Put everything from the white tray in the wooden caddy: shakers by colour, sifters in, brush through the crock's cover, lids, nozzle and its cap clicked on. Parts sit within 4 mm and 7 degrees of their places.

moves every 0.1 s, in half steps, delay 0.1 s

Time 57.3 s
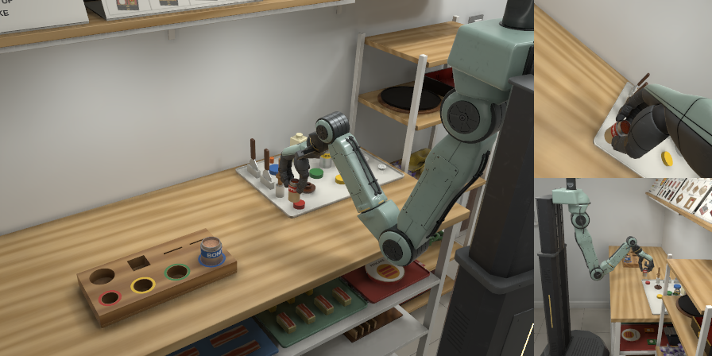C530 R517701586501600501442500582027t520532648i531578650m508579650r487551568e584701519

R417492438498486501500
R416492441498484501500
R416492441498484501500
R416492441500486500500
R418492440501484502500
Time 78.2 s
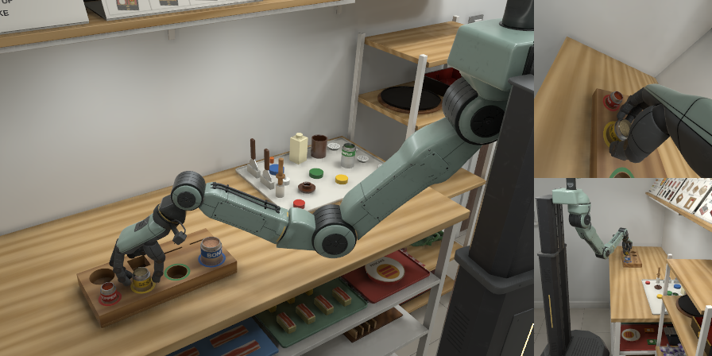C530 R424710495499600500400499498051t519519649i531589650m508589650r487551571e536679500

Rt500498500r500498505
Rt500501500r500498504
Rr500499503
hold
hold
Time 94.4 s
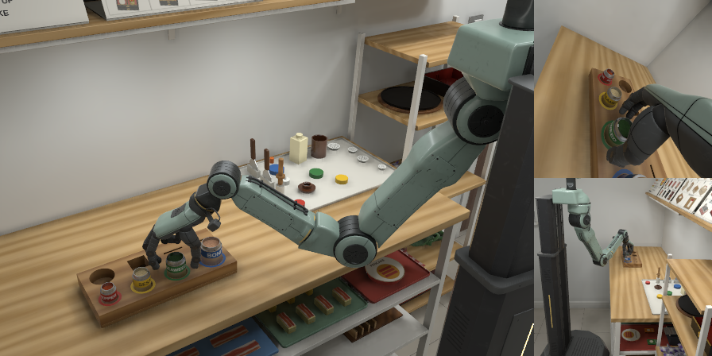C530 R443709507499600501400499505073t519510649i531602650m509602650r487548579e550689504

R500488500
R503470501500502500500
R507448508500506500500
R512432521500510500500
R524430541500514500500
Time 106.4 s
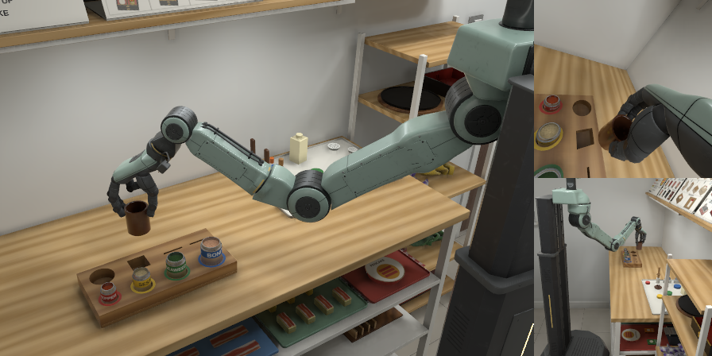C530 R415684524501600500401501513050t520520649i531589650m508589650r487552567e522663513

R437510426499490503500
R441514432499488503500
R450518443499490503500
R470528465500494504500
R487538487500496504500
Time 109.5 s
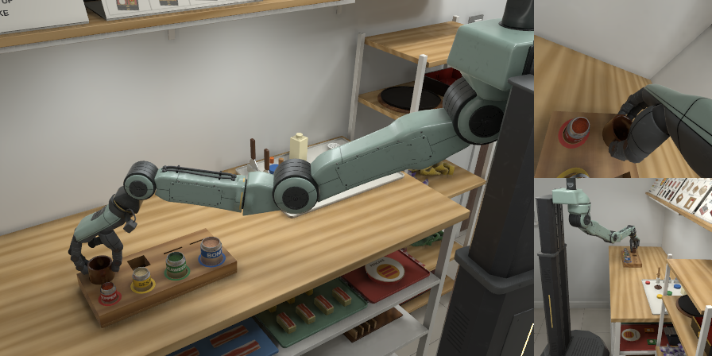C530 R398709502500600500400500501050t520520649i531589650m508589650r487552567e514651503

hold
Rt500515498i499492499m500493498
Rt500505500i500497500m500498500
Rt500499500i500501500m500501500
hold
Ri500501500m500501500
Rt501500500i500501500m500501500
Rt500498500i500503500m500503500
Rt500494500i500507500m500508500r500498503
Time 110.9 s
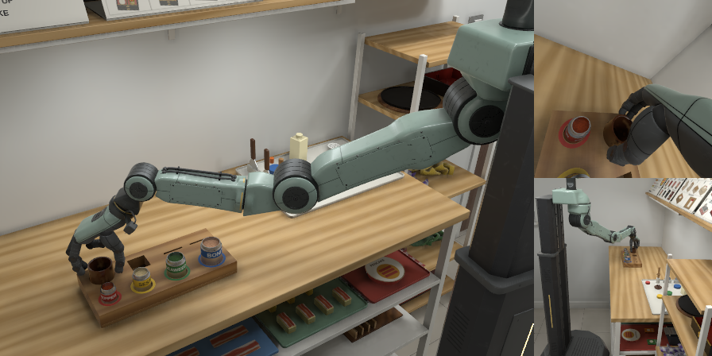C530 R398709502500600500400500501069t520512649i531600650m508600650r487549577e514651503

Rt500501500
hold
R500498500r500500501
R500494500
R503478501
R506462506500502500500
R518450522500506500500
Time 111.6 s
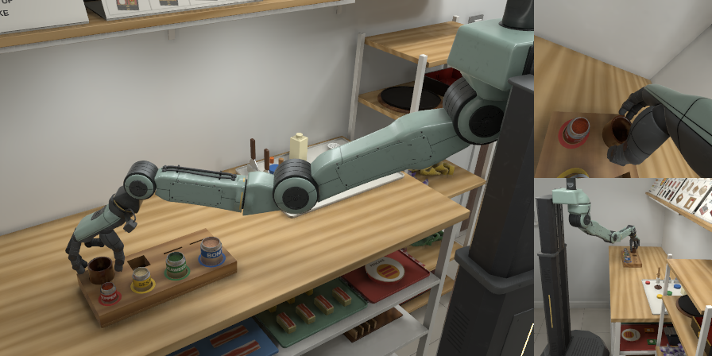C530 R398707502500600500400500501068t519512649i531600650m508600650r487549580e514652503

R532446542500510500500
R547454563500512500500
R559468576499512498500
R565482582499510498500
R564490585499510498500
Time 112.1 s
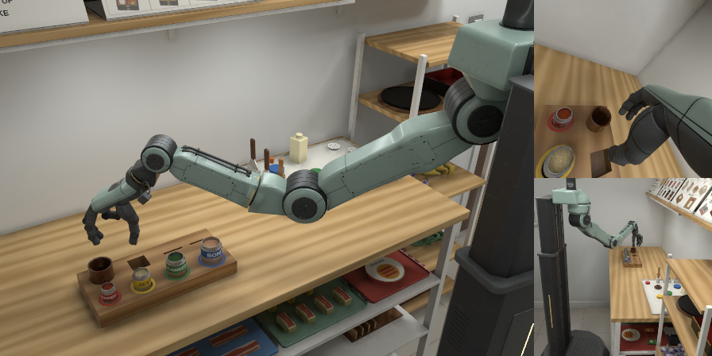C530 R408695515499600500401499510068t519512649i531600650m508600650r487549580e521662508

R565494587501510497500
R565494587501510497500
R567494586501510497500
R567494586499510498500
R565496587499510498500
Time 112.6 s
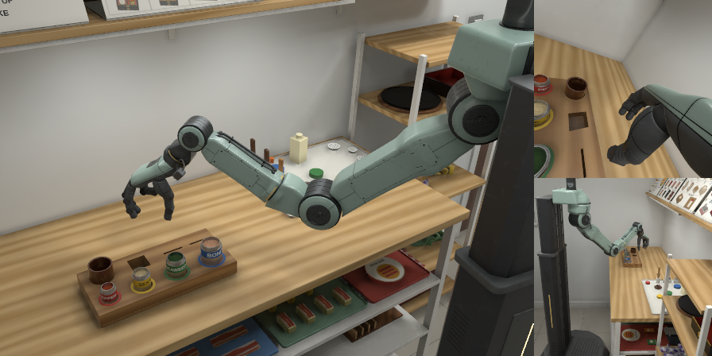C530 R426692539499600500402499520068t519512649i531600650m508600650r487549580e532673518

R566496589501510497500
R565494587501510497500
R564494585499510498500
R567496586499510498500
R567494586501510497500
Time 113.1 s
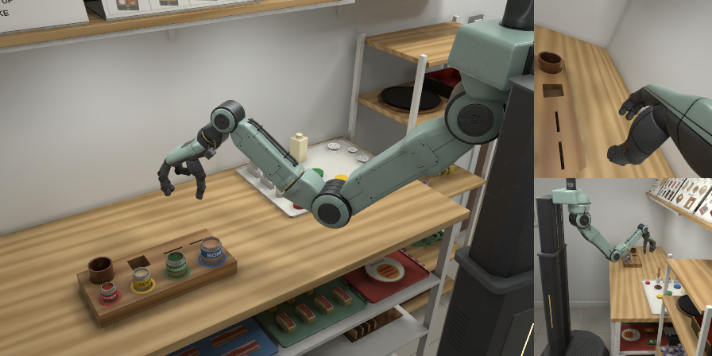C530 R444691562499600500404499529068t519512649i531600650m508600650r487549580e542678528

R564494585502510499500
R563494583500510500500
R565494582499510498500
R564494585501510497500
R564494585502512499500
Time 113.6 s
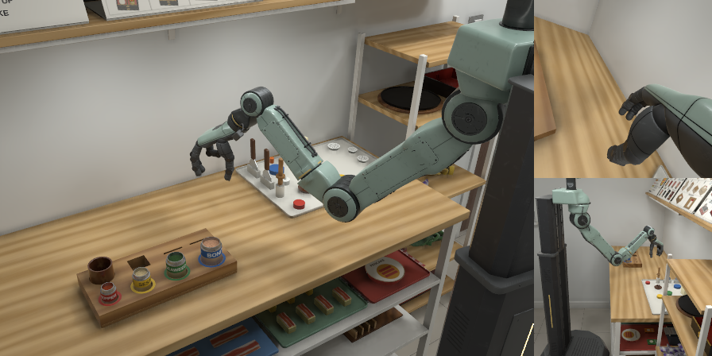C530 R462689586499600500408499538068t519512649i531600650m508600650r487549580e550680538

R566494584500510500500
R566494584500510500500
R564494585502510499500
R563494583502510499500
R566494584500510500500
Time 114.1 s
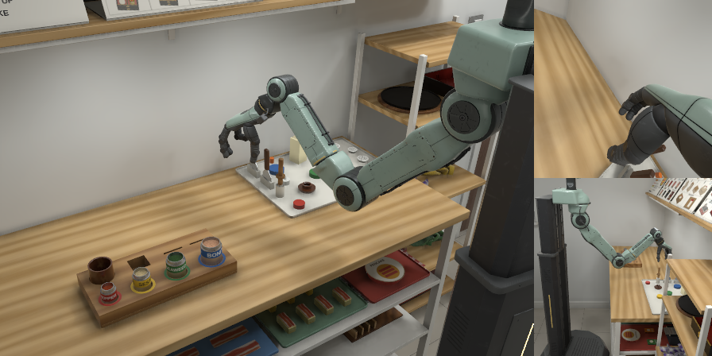C530 R480688610499600500412499547068t519512649i531600650m508600650r487549580e558679549

R566494584500510500500
R566492584502510499500
R564492585502512499500
R563494583500512500500
R565494582500510500500
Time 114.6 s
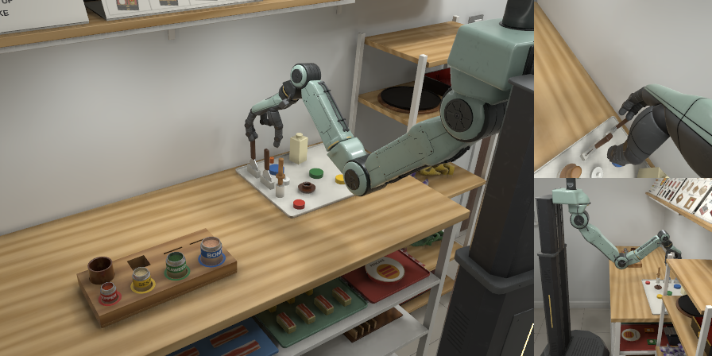C530 R499686634499600500417499556068t519512649i531600650m508600650r487549580e565675560

R566494584502510499500
R566494584502510499500
R565496582502510499500
R561500580502510499500
R557504573500510500500
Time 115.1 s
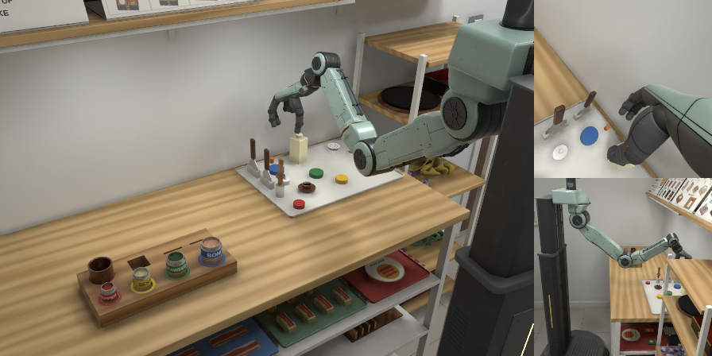C530 R517684658500600500423500563068t519512649i531600650m508600650r487549580e573667572

R544516555503508501500
R528528535503508501500
R511532514
R502528503
R500520500
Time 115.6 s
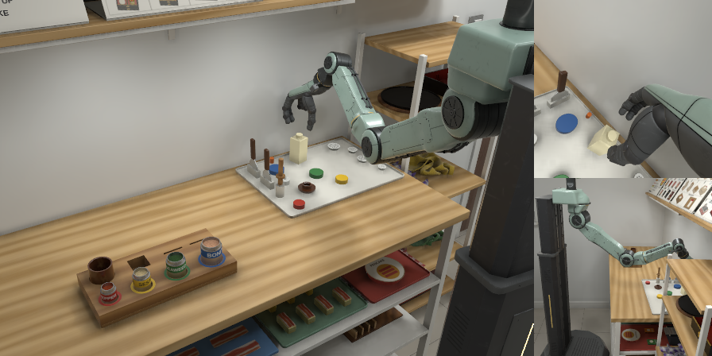C530 R527690671499600499427500569068t519512649i531600650m508600650r487549580e578663578

R500508500
hold
R499500498
hold
hold
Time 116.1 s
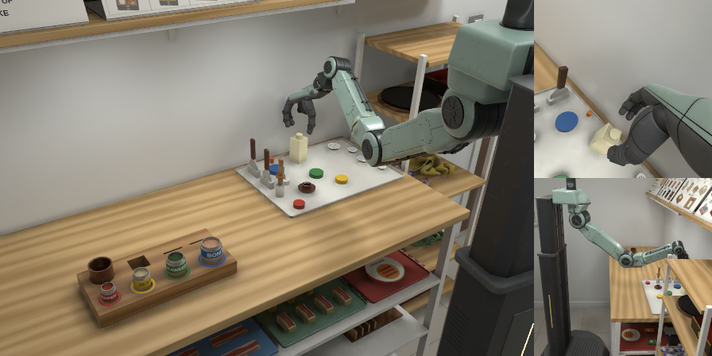C530 R527692671500600500427500569068t519512649i531600650m508600650r487549580e578664577

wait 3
R498500501
hold
hold
R500500500
hold
R500502500t500501500i500499500m500498500
R502516499t500505500i500495500m500495500
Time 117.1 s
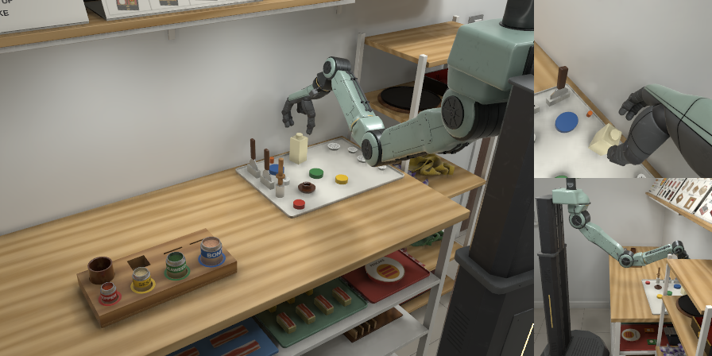C530 R527692671500600500427500569068t519512649i531600650m508600650r487549580e578664577

R502532499t500507499i499497499m500496499r500500499
R502544499t500500499i499500500m500499500r500499500
R502550499t500499500i500499500m500499500r500499500
R502542499t500500501
R500528500r500501500
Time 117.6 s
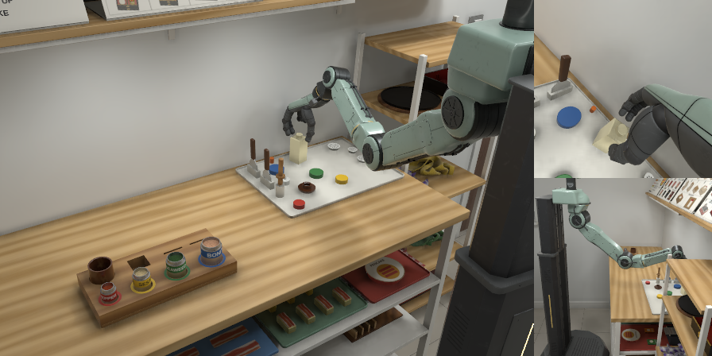C530 R527702671500600500427500569061t519516648i530597650m508596650r487548580e579667575

R500514500t500501500
hold
hold
Rt500501500i500499500m500499500
Rt500505500i500495500m500495500
Rm500495500
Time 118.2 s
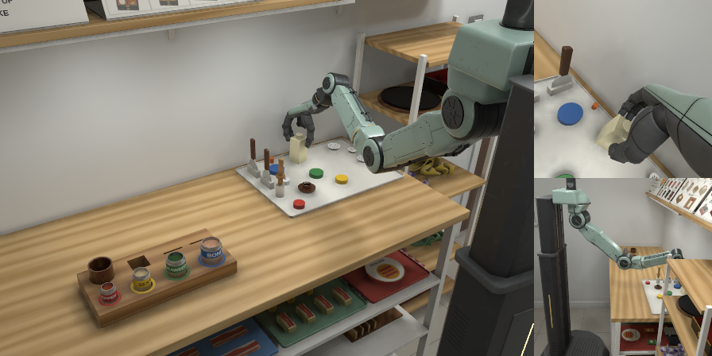C530 R527705671500600500427500569058t520518649i531595650m508594650r487549580e579668574

Rt500504500i500495500m500495500
Rt500504500i500495500m500495500
Rt500504500i500495500m500495500
Rt500504500i500495500m500495500
Rt500504500i500495500m500495500
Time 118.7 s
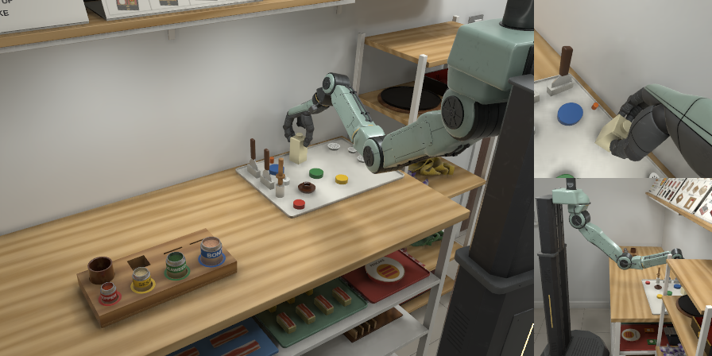C530 R527705671500600500427500569042t520524649i531586650m508586650r487549580e579668574

Rt500503500i500499500m500499500
Rt500510498i499496499m500496498r500500497
Rt501518496i499493498m499493497r500500496
Rt501519496i499491498m499491497
R500498500t501519496i499489498m500490497r500500497
R500480500500498500500r500500497
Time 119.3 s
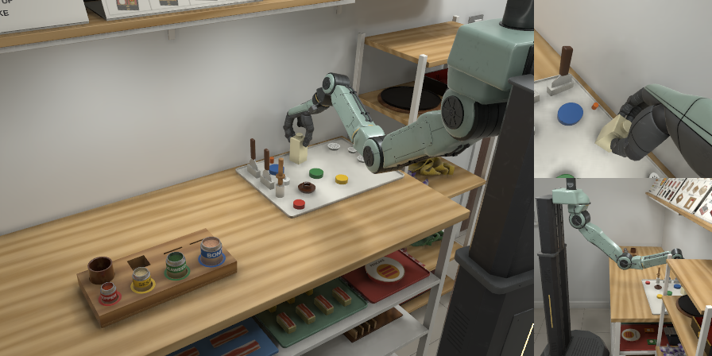C530 R527706671500600500427500569039t520527649i531585650m508585650r487549576e579668574

R501460497500496500500r500500497
R500438484500490500500i499490498m499490497r500501497
R500426465500482500500r500501497
R499430440500478500500
R498448415500478500500t502520496r500501497
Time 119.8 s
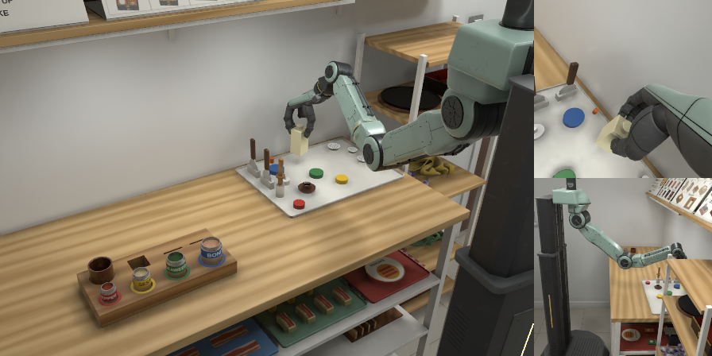C530 R527693667500600501422499563038t519526649i531584650m508584650r487550571e579667575

R496468400497478499500
R498480394497478499500
R500490393497480499500r500501499
R498496394497482499500
R492498393497480499500
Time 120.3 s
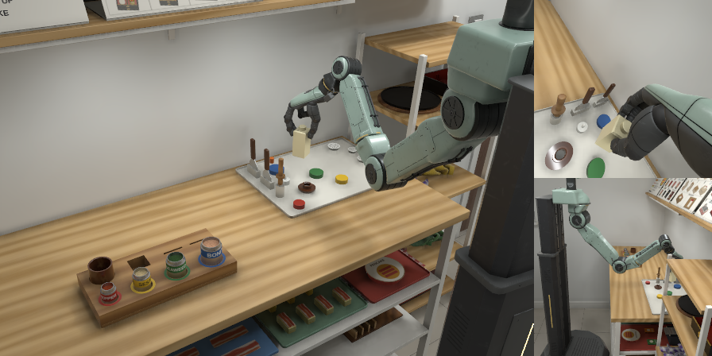C530 R527685641499600502411499546038t519526649i531584650m508584650r487551568e580678564

R485498393497480499500
R477498395497480499500
R469498397497480499500
R461498400498480501500
R454498402502478503500
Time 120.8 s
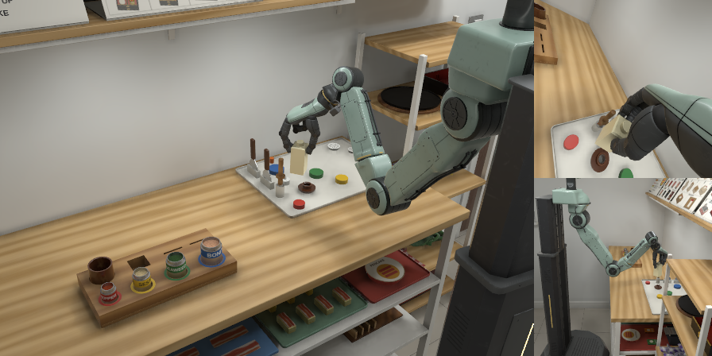C530 R522684612499600502404499529038t519526649i531584650m508584650r487552568e579687551

R444498405502478503500
R438498411499480503500
R430498418498480501500
R426496426498480501500
R419496430497482499500
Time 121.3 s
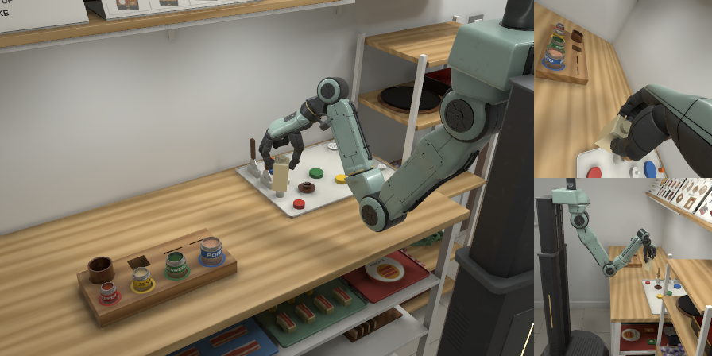C530 R507684586497600504401497510038t519526649i531584650m508584650r487552568e574691540

R416496433496482498500
R415496434495482496500
R416496436496482498500
R416496433497482499500
R416496433498482501500
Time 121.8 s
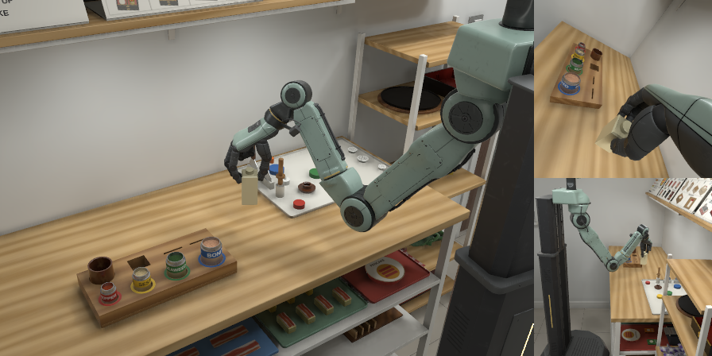C530 R484683567500600501400500492038t519526649i531584650m508584650r487552568e560687536

R417496435498482501500
R416496436499482503500
R416496436501482502500
R417496435501482502500
R417496435499482503500
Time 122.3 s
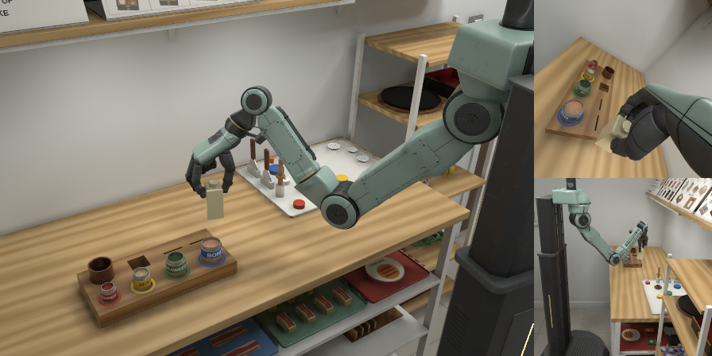C530 R461683549501600500403501475038t519526649i531584650m508584650r487552568e546681531

R417496435499482503500
R416496436499482503500
R416496436499484503500
R417496435499482503500
R417498435499482503500
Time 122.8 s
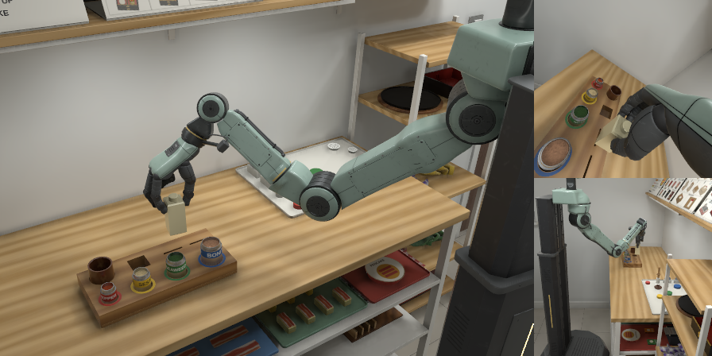C530 R437682530501600500409501459038t519526649i531584650m508584650r487552568e531670524

R423504441499482503500
R433510449500484504500
R455522466500490504500
R479534484499494503500
R495536496
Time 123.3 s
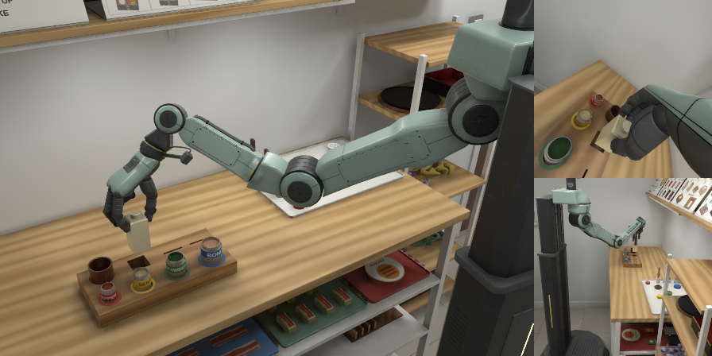C530 R418685515501600500416501445038t519526649i531584650m508584650r487552568e519657519

R499528503
R502518503
R501506502
R500500500
hold
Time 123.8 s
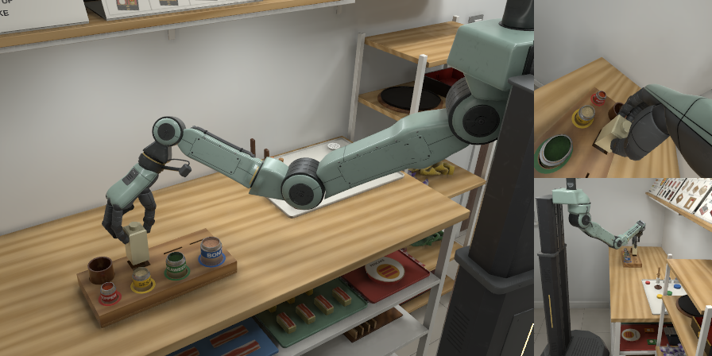C530 R418692515500600500417500444038t519526649i531584650m508584650r487552568e520659518

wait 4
R503498501
hold
hold
hold
R501510502
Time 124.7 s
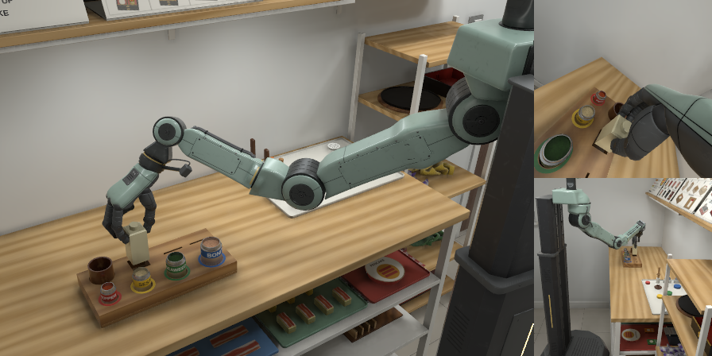C530 R418692515500600500417500444038t519526649i531584650m508584650r487552568e521659518

R501520502501500497500
R503522501
R502520499
R502528499
R503534501
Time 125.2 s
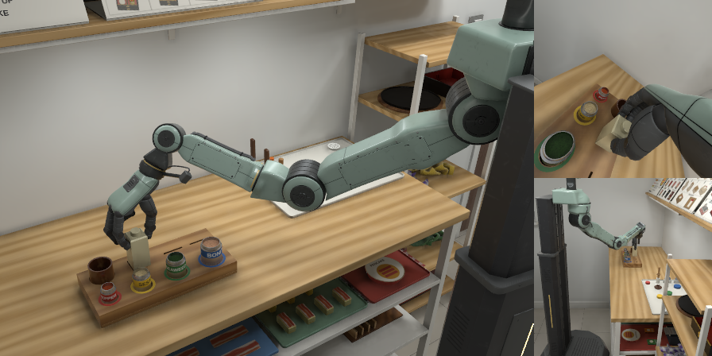C530 R418698515501600500417501444038t519526649i531584650m508584650r487552568e521660518

R501528502
R501520502
hold
hold
hold
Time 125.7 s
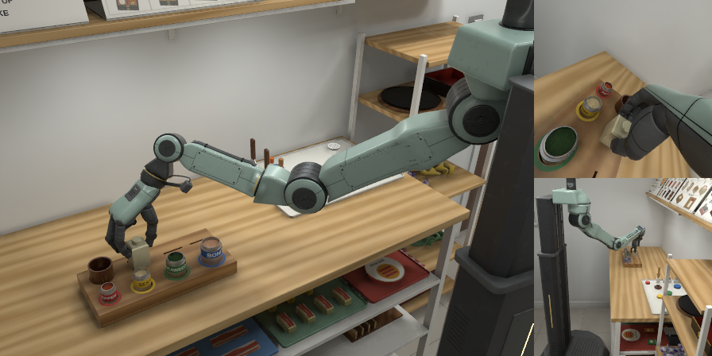C530 R418703515501600500417501444038t519527649i531584650m508584650r487552568e522661518

R500502500t502515497i499492498m500493498
Rt501505499i500497499m500498499
Rt500499500i500501500m500501500
hold
Rt500499500i500501500
Ri500501500m500501500
Rt500497500i500503500m500503500
Rt500494500i500506500m500507500r500499503
